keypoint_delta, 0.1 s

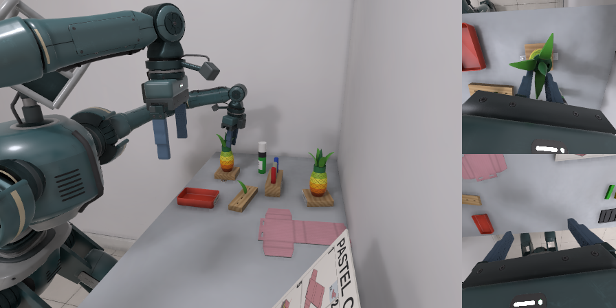R -116 177 547, 0 100 0, -11 0 -99, 110. L -11 385 1146, -16 98 8, 52 1 85, 25. Base. Camera 535, -1 35 94, 100 3 0

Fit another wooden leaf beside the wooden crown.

R500500500 L499501500504500504499499497 B500500500
